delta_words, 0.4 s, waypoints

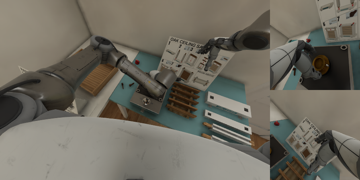R 357 349 365, 0 100 0, 17 0 98, 104, tips 9 -10 133, 25 112 135, 7 113 135, -11 113 131. L 137 562 359, 0 100 0, 25 0 -97, 74, tips 11 -6 134, 25 -96 135, 7 -96 135, -11 -44 71. Base. Head 10 62. Camera 665, 0 88 47, 100 0 0

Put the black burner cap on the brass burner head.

R left 1 tipaway 0 L left 40 up 40 away 50 tipaway 0 open 2t500501500i500499500m500499500r500500500 B499501500 E501500
